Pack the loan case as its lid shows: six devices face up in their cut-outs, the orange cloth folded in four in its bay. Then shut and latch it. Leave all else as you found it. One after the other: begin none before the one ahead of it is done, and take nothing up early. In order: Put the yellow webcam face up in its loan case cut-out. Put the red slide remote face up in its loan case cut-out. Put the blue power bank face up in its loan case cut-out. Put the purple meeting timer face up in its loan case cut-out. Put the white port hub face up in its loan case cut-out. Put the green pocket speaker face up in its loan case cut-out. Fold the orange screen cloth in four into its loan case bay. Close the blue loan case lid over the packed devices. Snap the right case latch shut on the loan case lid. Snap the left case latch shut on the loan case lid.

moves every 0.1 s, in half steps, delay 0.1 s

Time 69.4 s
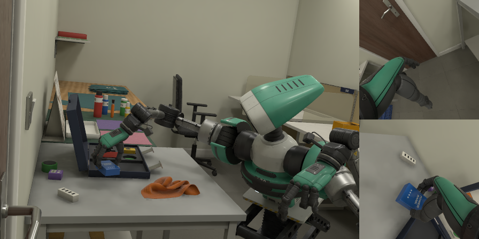C511 R448609601488598517419500442050t515514624i523579625m506579625r490542556l478541551e498578687 L590591488500600500586500551096t515512623i523394624m506394625r490460566l478461560e658611513

R477498618500454500500
R479498618500452500500
R477498618500452500500
R477498618500454500500e544536545
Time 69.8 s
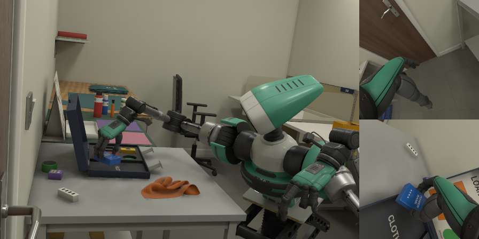C511 R444609624483598512442500419050t515514624i523579625m506579625r490542556l478541551e508588706 L590591488500600500586500551096t515512623i523394624m506394625r490460566l478461560e658611513

R477498618502454500500e532530529
R477500618502452500500e523526519
R477498618502452500500
R477500618502452500500
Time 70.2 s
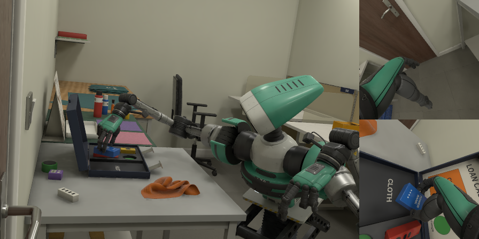C511 R439609648480598505472500404050t515514624i523579625m506579625r490542556l478541551e515594713 L590591488500600500586500551096t515512623i523394624m506394625r490460566l478461560e658611513

R477498616502454500500
R476500616502454500500
R473500617502452500500
R481498592502462500500
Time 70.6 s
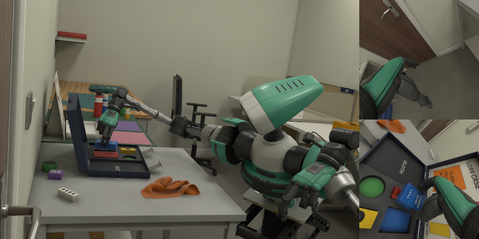C511 R435610673479598498505499400050t515514624i523579625m506579625r490542556l478541551e514593712 L590591488500600500586500551096t515512623i523394624m506394625r490460566l478461560e658611513

R492498545502480500500
hold
hold
hold
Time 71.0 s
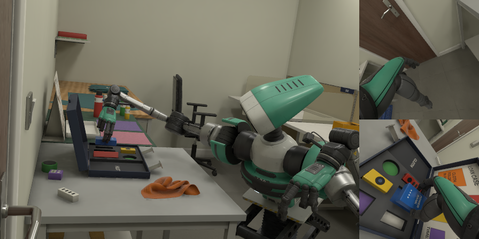C511 R432610685480598494522499403050t515514624i523579625m506579625r490542556l478541551e510589708 L590591488500600500586500551096t515512623i523394624m506394625r490460566l478461560e658611513

hold
R501518492515500492500
R504538486526498488500
R502538488520498489500t501532492i499483497r500501500
